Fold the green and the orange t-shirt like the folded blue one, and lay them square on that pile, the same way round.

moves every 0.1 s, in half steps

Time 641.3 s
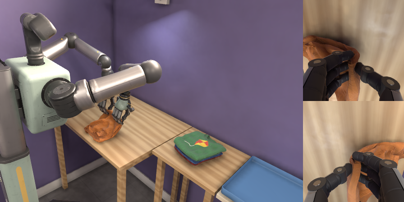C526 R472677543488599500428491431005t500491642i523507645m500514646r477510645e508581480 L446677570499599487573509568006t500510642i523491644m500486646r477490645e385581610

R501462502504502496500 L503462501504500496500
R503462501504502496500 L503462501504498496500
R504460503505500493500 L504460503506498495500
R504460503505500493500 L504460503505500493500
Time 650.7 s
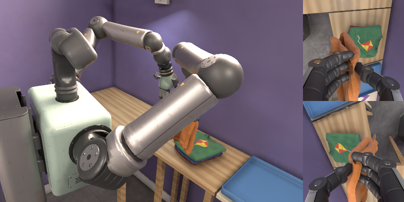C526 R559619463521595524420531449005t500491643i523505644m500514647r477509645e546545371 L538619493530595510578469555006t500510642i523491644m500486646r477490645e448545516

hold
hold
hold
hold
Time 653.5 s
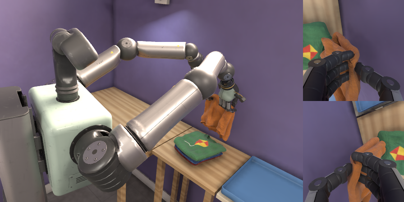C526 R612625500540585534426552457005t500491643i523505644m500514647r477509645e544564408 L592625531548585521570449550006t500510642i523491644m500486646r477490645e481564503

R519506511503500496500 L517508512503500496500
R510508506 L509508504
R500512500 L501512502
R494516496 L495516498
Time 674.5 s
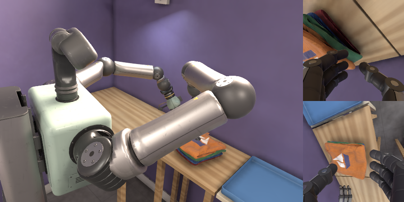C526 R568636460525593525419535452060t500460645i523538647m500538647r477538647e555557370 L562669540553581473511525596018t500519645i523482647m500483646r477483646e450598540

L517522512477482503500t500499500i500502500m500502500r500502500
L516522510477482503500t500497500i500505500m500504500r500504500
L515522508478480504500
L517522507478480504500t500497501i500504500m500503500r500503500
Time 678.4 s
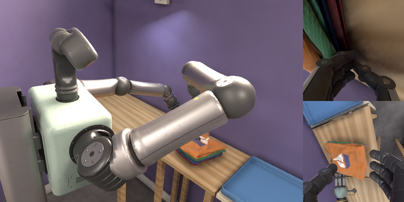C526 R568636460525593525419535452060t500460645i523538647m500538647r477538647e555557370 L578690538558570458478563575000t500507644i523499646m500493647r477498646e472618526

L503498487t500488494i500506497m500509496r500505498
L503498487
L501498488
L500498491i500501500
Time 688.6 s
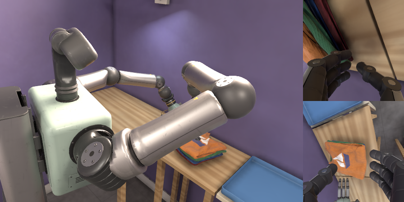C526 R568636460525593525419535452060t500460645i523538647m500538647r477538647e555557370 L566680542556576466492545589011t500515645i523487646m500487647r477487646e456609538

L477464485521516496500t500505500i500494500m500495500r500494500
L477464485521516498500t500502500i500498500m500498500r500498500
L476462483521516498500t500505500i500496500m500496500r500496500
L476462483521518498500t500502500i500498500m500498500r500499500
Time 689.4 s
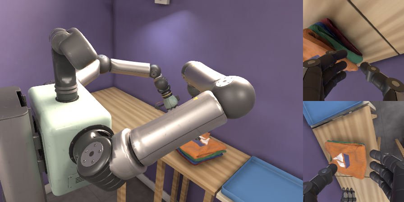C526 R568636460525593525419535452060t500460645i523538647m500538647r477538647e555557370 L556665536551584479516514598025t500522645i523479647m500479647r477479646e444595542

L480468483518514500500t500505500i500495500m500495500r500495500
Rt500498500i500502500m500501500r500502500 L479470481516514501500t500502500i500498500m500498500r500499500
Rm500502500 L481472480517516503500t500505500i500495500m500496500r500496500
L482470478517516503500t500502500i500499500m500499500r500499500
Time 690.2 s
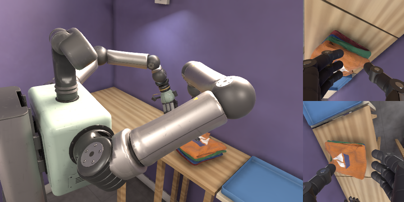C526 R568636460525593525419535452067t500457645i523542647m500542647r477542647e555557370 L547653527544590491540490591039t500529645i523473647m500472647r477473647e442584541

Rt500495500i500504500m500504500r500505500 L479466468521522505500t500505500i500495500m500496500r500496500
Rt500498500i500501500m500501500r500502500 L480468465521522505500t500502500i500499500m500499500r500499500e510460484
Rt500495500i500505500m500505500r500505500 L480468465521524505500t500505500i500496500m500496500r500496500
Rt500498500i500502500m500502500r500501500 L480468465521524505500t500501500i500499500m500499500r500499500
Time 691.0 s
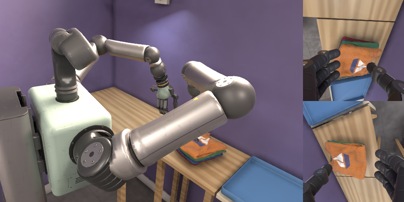C526 R568636460525593525419535452081t500450645i523549647m500549647r477548647e555557370 L539640514536593505568470567050t500535645i523467647m500467647r477466647e444569535

Rt500496500i500504500m500504500r500504500 L487476473513516504500t500505500i500496500m500495500r500496500
Rt500499500i500501500m500501500r500501500 L488480477513516503500t500501500i500499500m500499500r500499500e508470480
Rt500495500i500504500m500504500r500504500 L488484481511512504500t500504500i500495500m500495500r500496500e506470481
Rt500498500i500501500m500501500r500501500 L489486483508510503500t500501500i500498500m500499500r500499500
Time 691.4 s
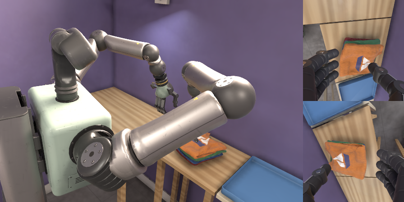C526 R568636460525593525419535452086t500447645i523551647m500551647r477551647e555557370 L537637509534594510576467556056t500537645i523464647m500464647r477464647e445562531

Rt500495500i500504500m500504500r500504500 L494490487505508502500t500505500i500495500m500495500r500496500
Rt500493500i500507500m500507500r500507500 L496492493505504502500t500507500i500493500m500493500r500493500
Lt500510500i500490500m500490500r500490500
L498498496500500500500t500512500i500489500m500489500r500488500
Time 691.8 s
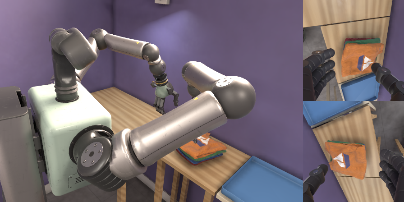C526 R568636460525593525419535452098t500442645i523557647m500557647r477557647e555557370 L536636508533594512577466553071t500544645i523456647m500456647r477456647e446561530

Lt500513500i500488500m500488500r500488500
Lt500513500i500488500m500488500r500488500
Lt500510500r500491500
hold
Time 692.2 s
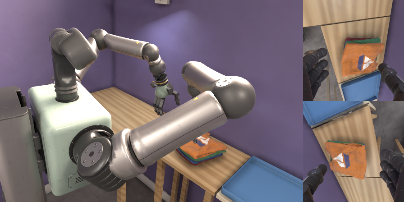C526 R568636460525593525419535452100t500440645i523558647m500558647r477558647e555557370 L536636508533594511577466553096t500557645i523444647m500444647r477443647e446561530

hold
L500500500
hold
hold
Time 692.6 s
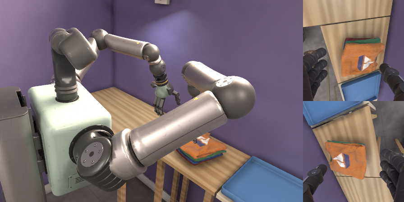C526 R568636460525593525419535452100t500440645i523558647m500558647r477558647e555557370 L537636508533594511577466553099t500559645i523443647m500443647r477442647e446561530

hold
L497498499
hold
hold
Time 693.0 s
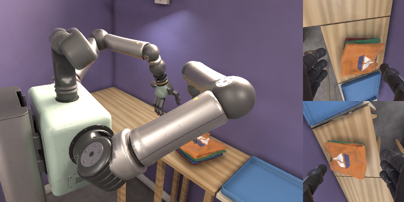C526 R568636460525593525419535452100t500440645i523558647m500558647r477558647e555557370 L537636508533594511577466553099t500559645i523443647m500443647r477442647e446561530

hold
hold
hold
hold
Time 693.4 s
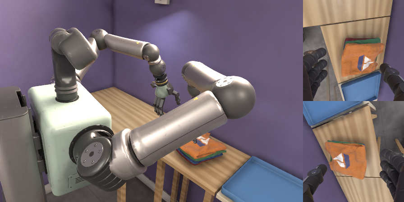C526 R568636460525593525419535452100t500440645i523558647m500558647r477558647e555557370 L536636508533594511577466553099t500559645i523443647m500443647r477442647e446561530

done
